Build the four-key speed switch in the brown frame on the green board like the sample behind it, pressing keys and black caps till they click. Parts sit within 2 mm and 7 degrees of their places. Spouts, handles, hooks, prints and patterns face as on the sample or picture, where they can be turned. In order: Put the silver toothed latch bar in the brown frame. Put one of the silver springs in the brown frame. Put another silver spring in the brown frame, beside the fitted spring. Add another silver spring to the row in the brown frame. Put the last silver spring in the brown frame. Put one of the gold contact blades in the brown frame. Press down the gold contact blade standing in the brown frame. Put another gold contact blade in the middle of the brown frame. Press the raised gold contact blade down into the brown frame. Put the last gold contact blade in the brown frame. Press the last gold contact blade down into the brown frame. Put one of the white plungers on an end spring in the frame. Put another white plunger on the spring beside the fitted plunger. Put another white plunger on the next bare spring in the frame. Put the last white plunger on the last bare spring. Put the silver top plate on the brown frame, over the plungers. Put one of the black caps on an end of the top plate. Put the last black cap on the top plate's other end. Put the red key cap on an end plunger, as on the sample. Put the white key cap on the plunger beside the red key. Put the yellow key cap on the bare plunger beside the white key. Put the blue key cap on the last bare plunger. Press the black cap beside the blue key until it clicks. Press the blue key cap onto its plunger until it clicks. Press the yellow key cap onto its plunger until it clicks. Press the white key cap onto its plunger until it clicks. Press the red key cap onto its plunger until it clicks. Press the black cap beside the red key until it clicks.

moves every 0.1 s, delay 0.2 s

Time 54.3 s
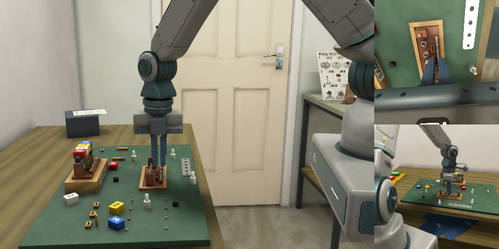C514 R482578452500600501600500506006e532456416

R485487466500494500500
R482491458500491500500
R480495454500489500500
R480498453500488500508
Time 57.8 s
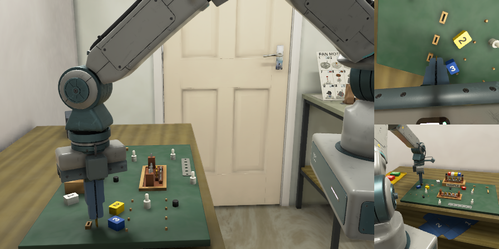C514 R458581397500600501589499546001e530471392

R516483541500507504500
R518486546500510506500
R518488549500511506500
R518490550501511506500e513480518
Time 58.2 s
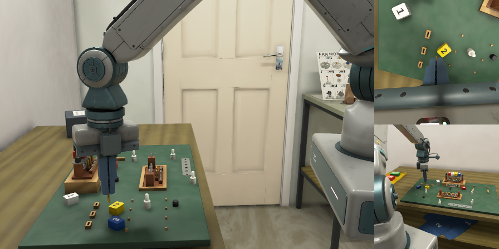C514 R463574409497600501591502542001e534462397

R519493550502512506500e511483517
R519496549502512506500e509485519
R519499551502511506500e507487522
R518502550502511506500e504490523
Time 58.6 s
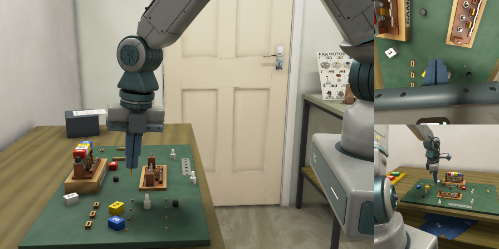C514 R471570430488599503596511526001e540453406

R517508544502509505500e499495524
R515515537501506503500e494500523
R509517523501503501500e491504518
R503514509e492505510
